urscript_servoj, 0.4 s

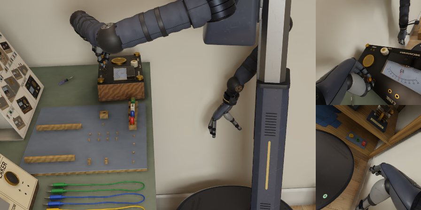R joints -44 21 -14 86 -4 -22 25, 70 -264 533, -33 -3 -94, 94 7 -33, 96, tips 15 -12 123, 21 106 124, 4 106 125, -13 107 122, -28 104 102. L joints 71 17 -82 72 103 -65 -58, 528 -38 924, 0 0 -100, 26 96 0, 3, tips 16 -34 123, 16 -59 125, 6 -46 63, -10 -42 56, -22 -41 51. Torso joints 742. Base. Camera -102 1770 1658, 20 -88 -44, -98 -21 -4
servoj([-0.7680, 0.3650, -0.2490, 1.5036, -0.0783, -0.3879, 0.4320]) # right
rq_move(0) # right
set_thumb([0.015, -0.012, 0.123]) # right
set_index([0.021, 0.106, 0.124]) # right
set_middle([0.004, 0.106, 0.125]) # right
set_ring([-0.013, 0.107, 0.122]) # right
set_little([-0.028, 0.104, 0.102]) # right
servoj([1.2461, 0.2886, -1.4306, 1.2588, 1.7954, -1.1332, -1.0155]) # left
rq_move(247) # left
set_thumb([0.016, -0.034, 0.123]) # left
set_index([0.016, -0.059, 0.125]) # left
set_middle([0.006, -0.046, 0.063]) # left
set_ring([-0.010, -0.042, 0.056]) # left
set_little([-0.022, -0.041, 0.051]) # left
set_torso([0.742])
set_base([0.000, 0.000, 0.0000])

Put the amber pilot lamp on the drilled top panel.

servoj([-0.7672, 0.3664, -0.2498, 1.5028, -0.0764, -0.3873, 0.4321]) # right
servoj([1.2183, 0.3119, -1.4210, 1.2938, 1.7768, -1.0813, -1.0373]) # left
rq_move(255) # left
set_thumb([0.017, -0.052, 0.116]) # left
set_index([0.019, -0.041, 0.118]) # left
set_ring([-0.010, -0.042, 0.057]) # left
set_little([-0.021, -0.041, 0.051]) # left
set_base([0.000, 0.000, -0.0001])
